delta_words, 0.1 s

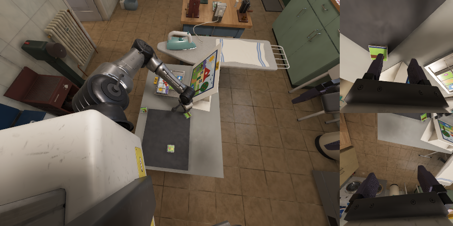R 317 225 73, 0 100 0, -26 0 97, 94. L 105 752 337, 1 100 -2, -46 2 89, 60. Base. Head 75 69. Camera 814, 0 93 36, 100 0 0

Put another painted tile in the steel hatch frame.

R right 0 L right 22 down 4 near 34 tipaway 1 ccw 5 tipleft 1 B500500500 E500500
